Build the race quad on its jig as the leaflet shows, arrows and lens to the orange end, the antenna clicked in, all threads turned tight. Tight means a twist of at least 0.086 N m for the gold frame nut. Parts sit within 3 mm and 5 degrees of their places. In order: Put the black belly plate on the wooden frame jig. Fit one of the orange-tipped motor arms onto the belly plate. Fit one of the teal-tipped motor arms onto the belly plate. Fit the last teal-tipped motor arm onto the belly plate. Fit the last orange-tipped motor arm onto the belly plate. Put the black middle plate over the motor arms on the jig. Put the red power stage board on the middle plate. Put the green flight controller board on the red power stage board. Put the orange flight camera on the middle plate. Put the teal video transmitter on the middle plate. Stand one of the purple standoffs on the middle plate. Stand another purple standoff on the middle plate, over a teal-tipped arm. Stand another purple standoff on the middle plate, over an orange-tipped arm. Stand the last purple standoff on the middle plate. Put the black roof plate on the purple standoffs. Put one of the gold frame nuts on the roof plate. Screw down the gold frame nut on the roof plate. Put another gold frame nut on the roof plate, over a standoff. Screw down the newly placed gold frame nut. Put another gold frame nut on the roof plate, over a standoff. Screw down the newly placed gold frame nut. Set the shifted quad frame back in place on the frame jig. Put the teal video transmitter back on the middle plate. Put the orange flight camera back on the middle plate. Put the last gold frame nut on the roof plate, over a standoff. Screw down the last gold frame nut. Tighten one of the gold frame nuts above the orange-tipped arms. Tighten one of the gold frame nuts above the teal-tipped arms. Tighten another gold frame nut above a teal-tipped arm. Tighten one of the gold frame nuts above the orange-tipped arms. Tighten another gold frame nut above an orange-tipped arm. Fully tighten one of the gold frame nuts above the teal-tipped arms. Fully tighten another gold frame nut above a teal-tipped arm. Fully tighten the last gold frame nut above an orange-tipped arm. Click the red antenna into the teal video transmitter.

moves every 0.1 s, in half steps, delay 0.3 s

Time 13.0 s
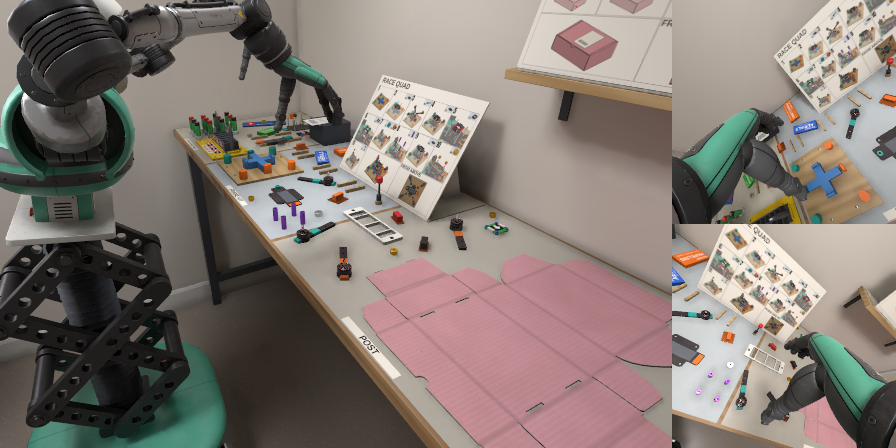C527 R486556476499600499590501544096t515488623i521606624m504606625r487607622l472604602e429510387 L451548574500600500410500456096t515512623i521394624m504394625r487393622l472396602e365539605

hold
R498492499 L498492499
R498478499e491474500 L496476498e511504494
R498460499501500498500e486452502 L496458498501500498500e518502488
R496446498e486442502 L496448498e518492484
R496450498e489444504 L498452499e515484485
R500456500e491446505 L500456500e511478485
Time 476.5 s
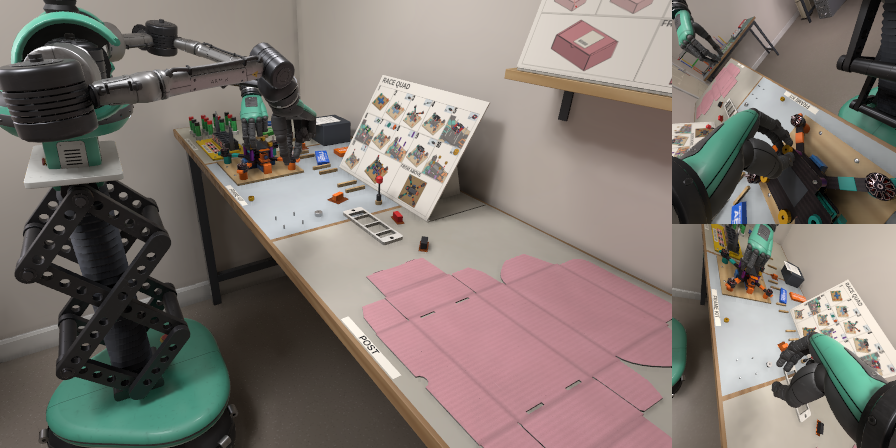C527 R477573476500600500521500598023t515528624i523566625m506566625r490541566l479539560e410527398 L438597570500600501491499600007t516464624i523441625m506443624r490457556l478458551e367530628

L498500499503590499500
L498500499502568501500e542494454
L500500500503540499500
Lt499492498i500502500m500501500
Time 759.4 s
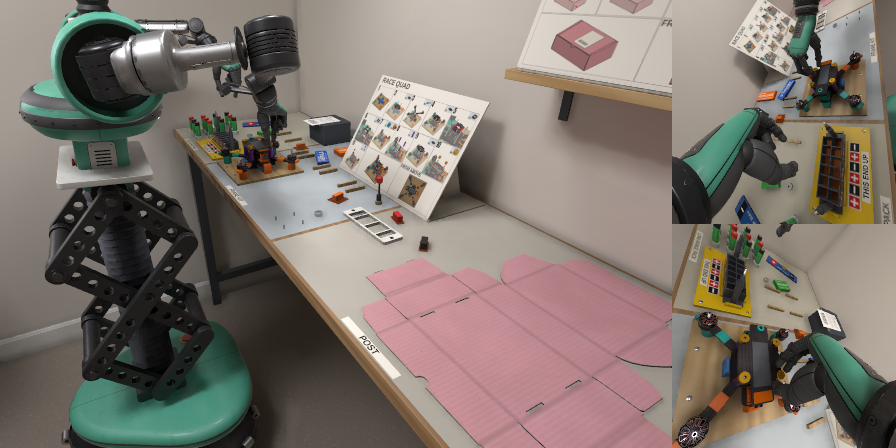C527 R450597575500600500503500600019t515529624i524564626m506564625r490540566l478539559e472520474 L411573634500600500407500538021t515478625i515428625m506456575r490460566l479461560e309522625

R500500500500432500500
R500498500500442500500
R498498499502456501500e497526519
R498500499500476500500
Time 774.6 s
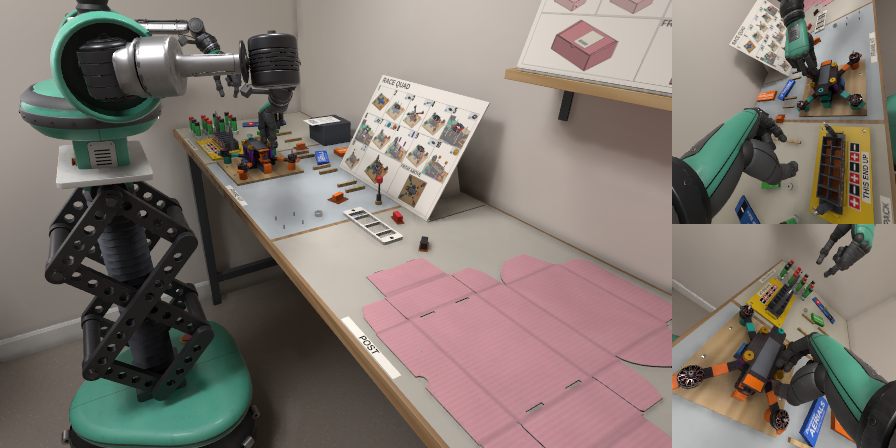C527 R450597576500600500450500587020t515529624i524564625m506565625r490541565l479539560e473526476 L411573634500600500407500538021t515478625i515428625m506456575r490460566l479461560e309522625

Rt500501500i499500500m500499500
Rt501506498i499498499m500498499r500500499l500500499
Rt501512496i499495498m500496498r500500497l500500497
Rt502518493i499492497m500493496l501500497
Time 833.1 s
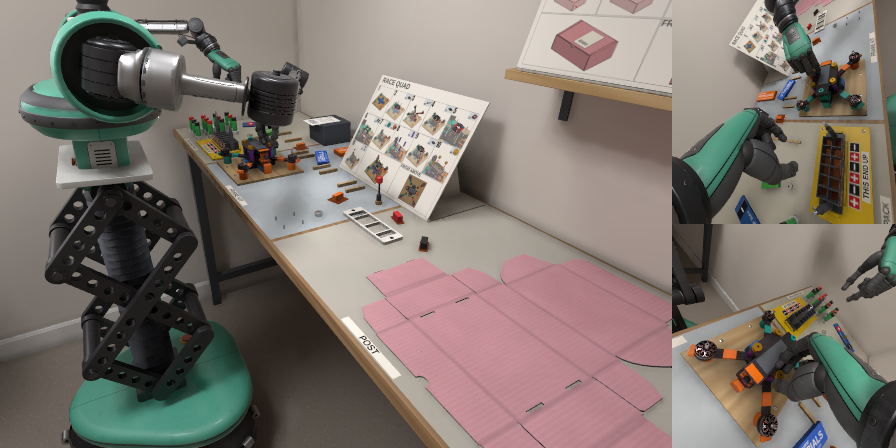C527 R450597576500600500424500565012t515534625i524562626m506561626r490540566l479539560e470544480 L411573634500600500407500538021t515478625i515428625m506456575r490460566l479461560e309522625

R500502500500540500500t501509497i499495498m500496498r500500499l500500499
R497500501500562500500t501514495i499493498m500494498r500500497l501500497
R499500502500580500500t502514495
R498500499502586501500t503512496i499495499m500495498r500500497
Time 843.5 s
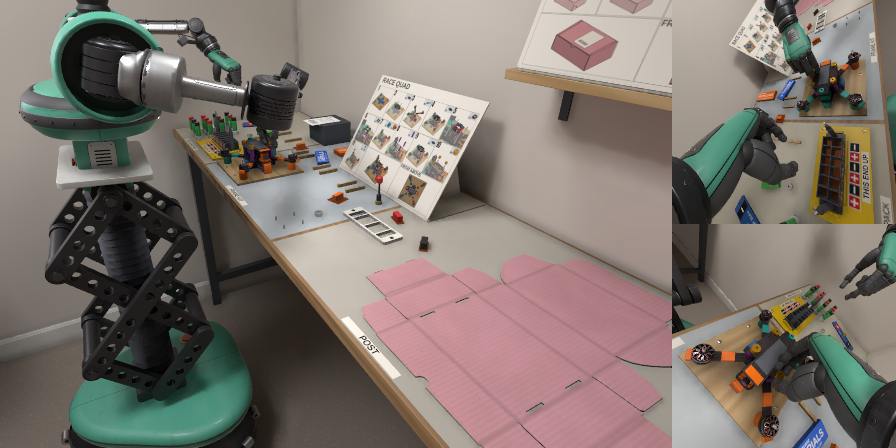C527 R450597576500600500427500569009t515534624i524559625m506557625r490540566l479539559e470546479 L411573634500600500407500538021t515478625i515428625m506456575r490460566l479461560e309522625

R496500500500590500500i498494498m500496498r500500497e500510478
R495498502503578499500t506511496i498494498m500498499r500500497l500500498
R494498503503560499500t505511496i498494498r500500497l500500498
R495498504501536498500t504510496i499494498m500499500r500501497l500500498
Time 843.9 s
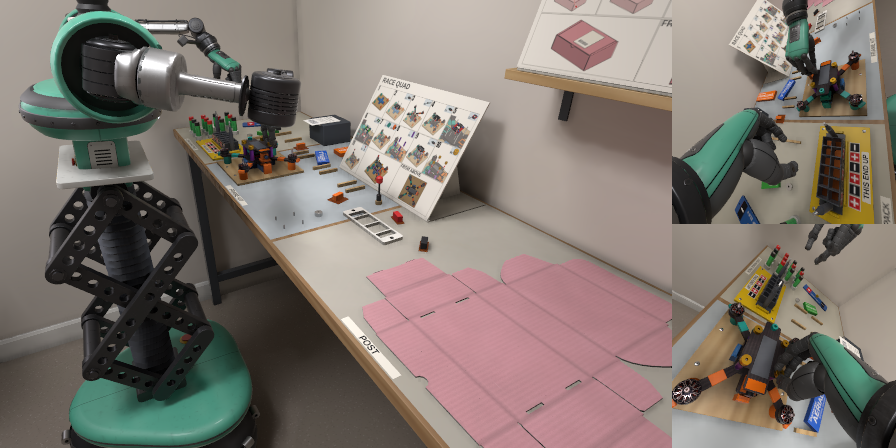C527 R451597576500600499472501596000t512541622i524556624m505550622r490540562l480539556e472543471 L411573634500600500407500538021t515478625i515428625m506456575r490460566l479461560e309522625

R495498504500516500500t506508498i499495499m501500501
Rt507507498i499496499m501501501l500501499
Rt508505499i499497499m500502501r499501499l500501499
Rt507504499i499497499m500503501
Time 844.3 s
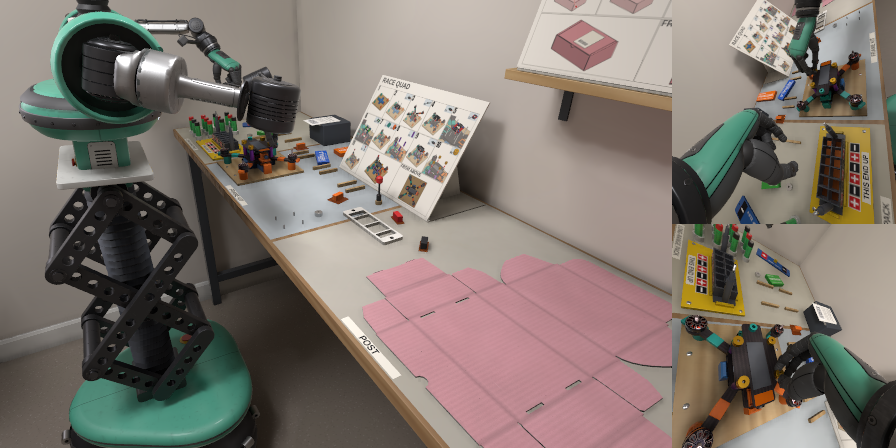C527 R451597576500600500516500599000t510542622i524556624m505549622r491540558l479540553e471545470 L411573634500600500407500538021t515478625i515428625m506456575r490460566l479461560e309522625

Rt502501500i500499500m500501501
Rt499500500i500501500m500499500r501499501l500499501
Rt500500499i500501500m500500499
Rt500499499i500503500m500501499
Rt501498500i500503500m500503500
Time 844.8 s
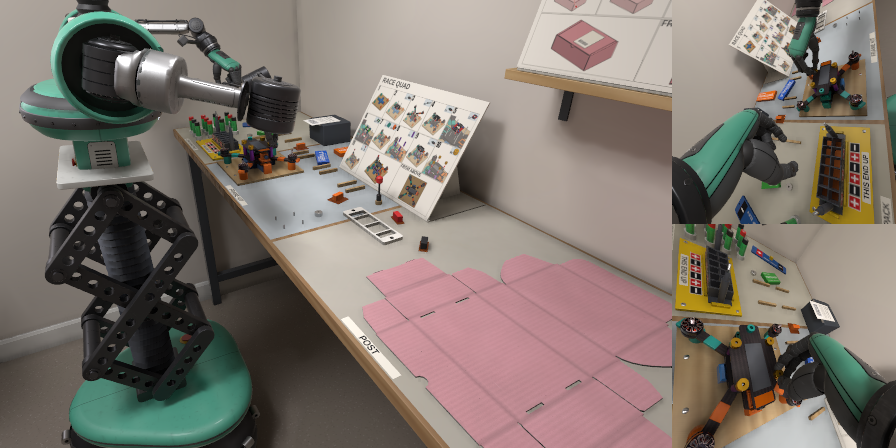C527 R451597576500600500519500598000t510540623i524557625m506550623r490541556l479541552e471545470 L411573634500600500407500538021t515478625i515428625m506456575r490460566l479461560e309522625

Rt501496500i500504500m500504500
Rt503492501i500505500m501513502r500500504l500500503
Rt505491501m501516503r499499503l500499502
Rt504495501m501514503r499500506l500500504
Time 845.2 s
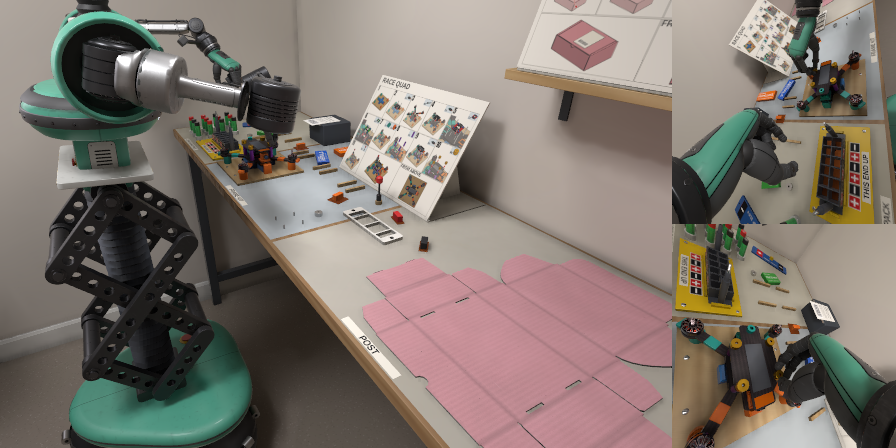C527 R451597576500600500518500598002t509538622i524559625m506550622r491540557l479540553e471545470 L411573634500600500407500538021t515478625i515428625m506456575r490460566l479461560e309522625

Rm500504502l500500503
R501498498t501500501m500499501r500500504l500500504
R501496498m500497500r500500502
hold
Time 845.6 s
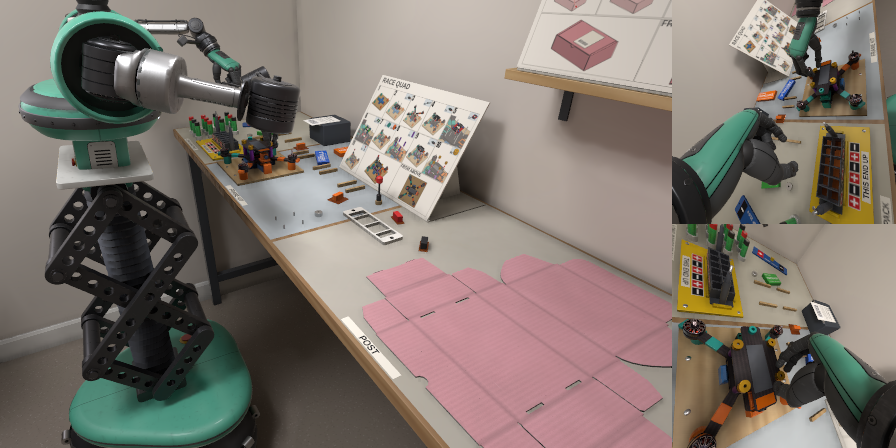C527 R450597577500600500518500598021t513529624i524564625m506566624r490540561l479539556e471545471 L410573634500600500407500538021t515478625i515428625m506456575r490460566l479461560e309522625

Rt501500500
hold
hold
R497498501500480500500t500499500i500501500m500501500
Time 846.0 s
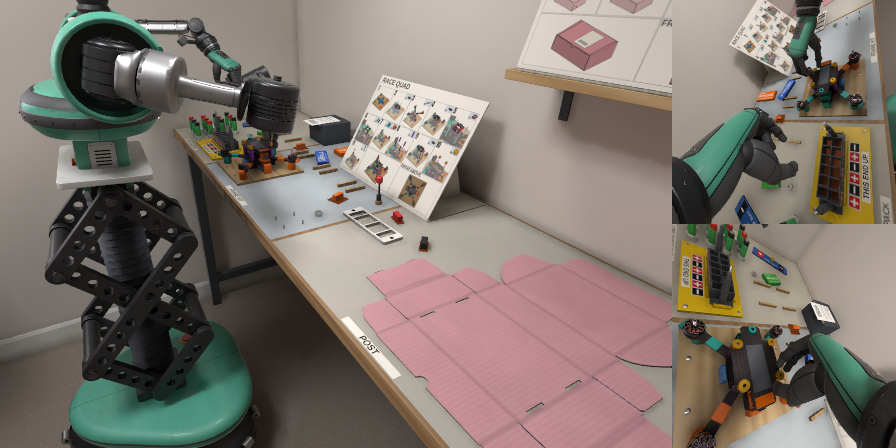C527 R450596576500600500518500598020t515529624i524564625m506564625r490540566l478539559e471545471 L411573634500600500407500538021t515478625i515428625m506456575r490460566l479461560e309522625

R494498499500460500500
R496498498500438500500
R499500497500424500500
R501498498500430500500
R500498500502448501500
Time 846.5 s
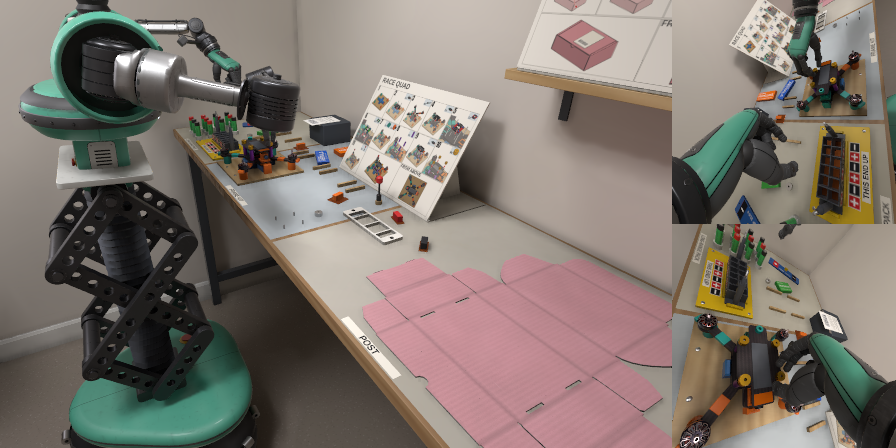C527 R449596576500600500498500600022t515528624i524565625m507565625r490540566l479539559e471545470 L411573634500600500407500538021t515478625i515428625m506456575r490460566l479461560e309522625

R500500500500472500500
R500504500500490500500
hold
hold
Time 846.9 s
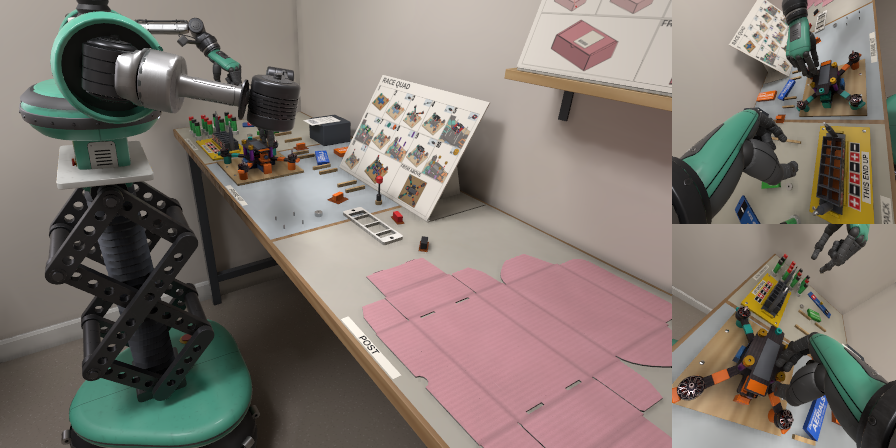C527 R449596576500600500455500589022t515528624i524565625m507565625r490540566l479539559e471545472 L411573634500600500407500538021t515478625i515428625m506456575r490460566l479461560e309522625

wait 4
R499502497
hold
R498500499
hold
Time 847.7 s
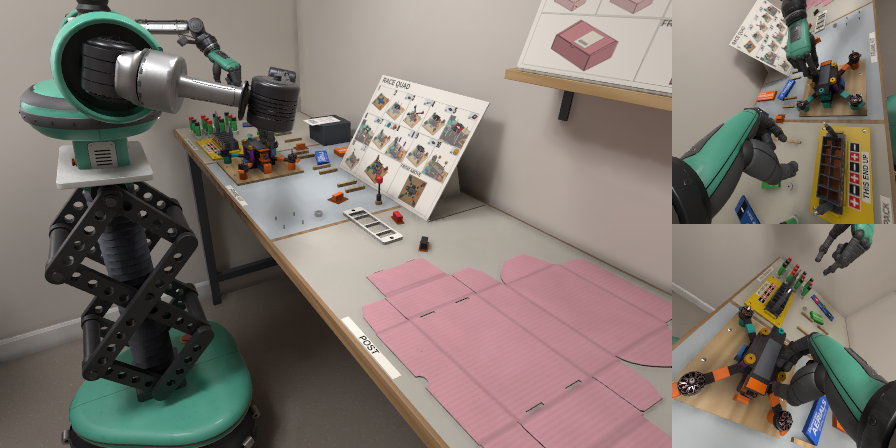C527 R449597576500600500454500589022t515528624i524565625m507565625r490540566l478539560e471545472 L411573634500600500407500538021t515478625i515428625m506456575r490460566l479461560e309522625

hold
hold
hold
hold
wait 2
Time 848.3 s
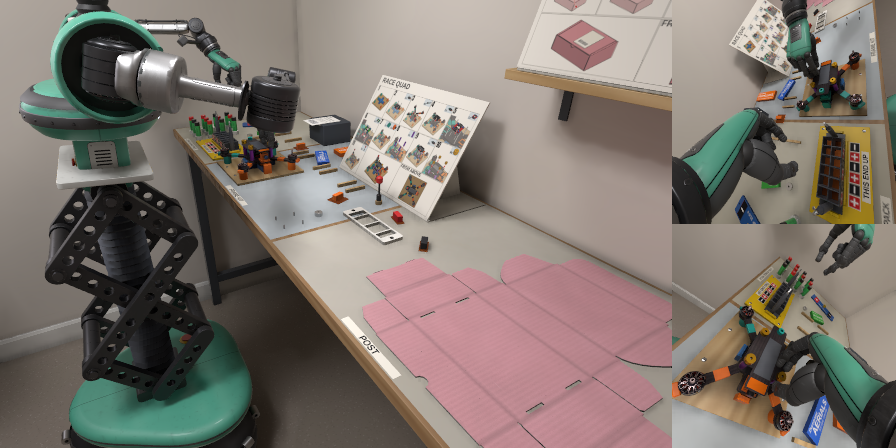C527 R449597576500600500454500589022t515528624i524565625m507565625r490540566l478539560e471545472 L411573634500600500407500538021t515478625i515428625m506456575r490460566l479461560e309522625

hold
hold
hold
hold
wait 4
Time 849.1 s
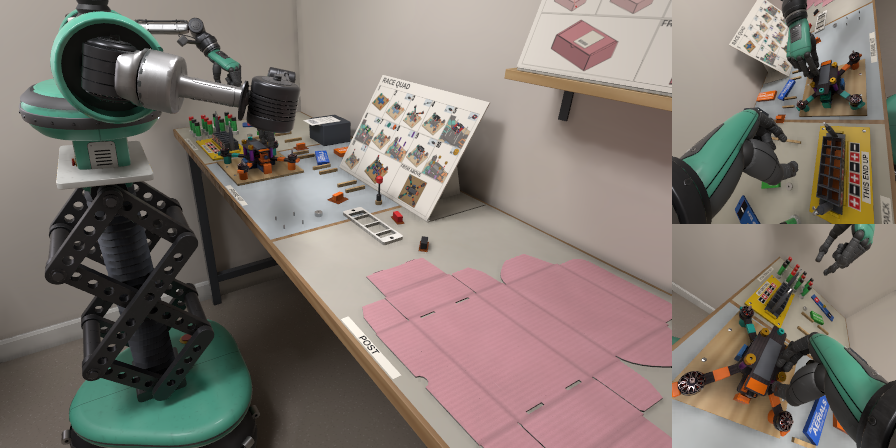C527 R449597576500600500454500589022t515528624i524565625m507565625r490540566l478539560e471545472 L411573634500600500407500538021t515478625i515428625m506456575r490460566l479461560e309522625

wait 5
Rt501510500m498494500
hold
Rt501511499m498494499
Rt501509498m499493498
Rm500493497
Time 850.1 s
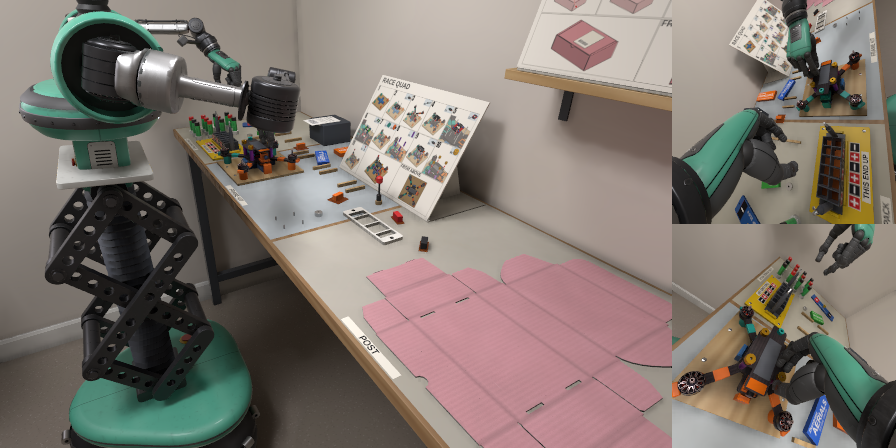C527 R449597576500600500454500589017t515532625i524565625m505562625r490540566l478539560e471545472 L411573634500600500407500538021t515478625i515428625m506456575r490460566l479461560e309522625

Rt499507498m500493497
Rt499508498m501493497
Rt498509498m501493498
Rt497511497
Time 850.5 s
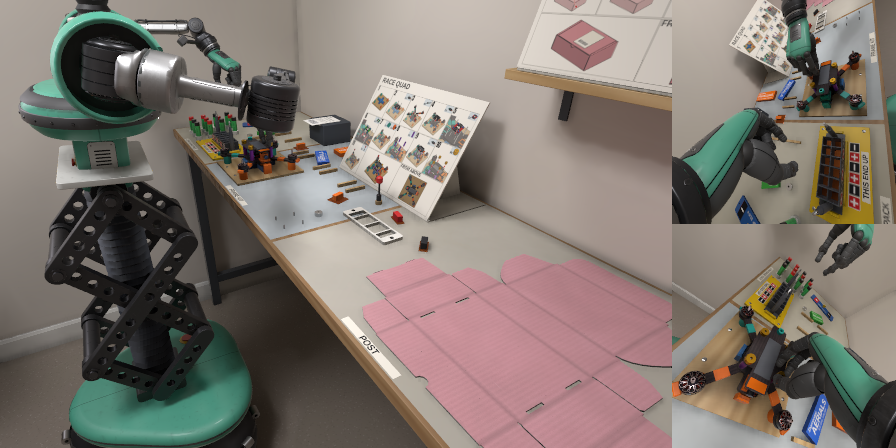C527 R449597576500600500454500589007t518539624i524565625m504556624r490540566l478539560e471545472 L411573634500600500407500538021t515478625i515428625m506456575r490460566l479461560e309522625

Rt496513496m500493497
Rt495512495m500491495
Rt495510495
Rt494508495
